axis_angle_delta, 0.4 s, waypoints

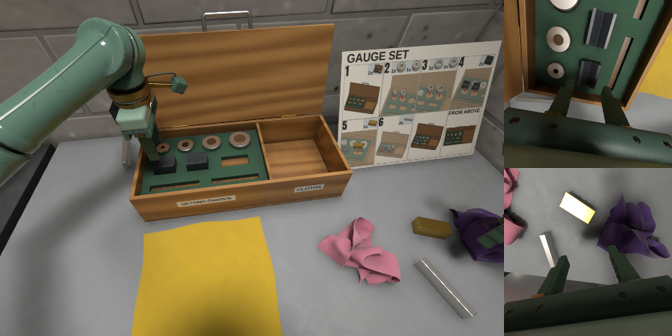R 345 -446 116, 1 0 -100, 51 -86 0, 62. L 531 214 146, 0 0 -100, -99 -15 0, 43. Base. Head 0 50. Camera 154 0 520, 64 0 -77, 0 -100 0

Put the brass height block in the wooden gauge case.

right position: 0.0 0.0 0.0; rotation: -0.10 0.64 -0.76 0.8
left position: 0.0 0.1 0.3; rotation: -0.98 0.18 0.11 0.5
base: 0.0 0.0 0.0
